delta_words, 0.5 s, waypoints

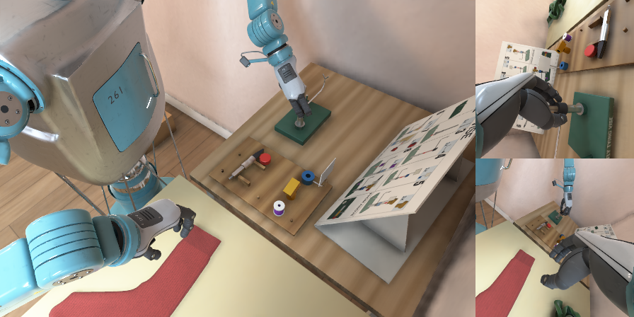R -155 531 231, 0 100 0, 65 0 76, 41, tips 15 19 124, 24 74 126, 6 75 125. L 129 628 641, 40 91 10, -26 1 97, 26, tips 15 -24 124, 24 -65 126, 6 -65 125. Base. Camera 1507, -5 79 60, 100 7 0

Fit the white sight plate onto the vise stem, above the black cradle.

R right 0 cw 1 open 1t500500500i500500500m500500500 L up 1 open 19t500507500i499488499m500489500 B500500500
